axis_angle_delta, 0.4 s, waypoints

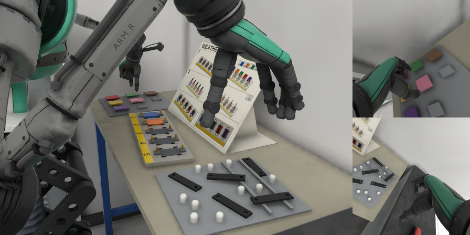R 321 -433 265, 0 0 -100, 100 0 0, 96, tips 15 -12 123, 21 106 124, 4 106 125, -13 107 122, -28 104 102. L 420 454 79, -2 0 -100, 0 -100 0, 43, tips 15 -7 124, 15 -86 126, 6 -43 74, -10 -40 66, -21 -39 60. Base. Camera 65 -768 413, 39 85 -35, 91 -41 0

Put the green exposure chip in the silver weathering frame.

right position: 0.0 0.0 0.0
left position: 0.3 6.7 -2.3; rotation: -0.09 -0.29 0.95 2.0; gripper: 4.3; thumb: 0.0 0.0 0.0; index: 0.0 0.0 0.0; middle: 0.0 0.0 0.0; ring: 0.0 0.0 0.0; little: 0.0 0.0 0.0
base: 0.0 0.0 0.0
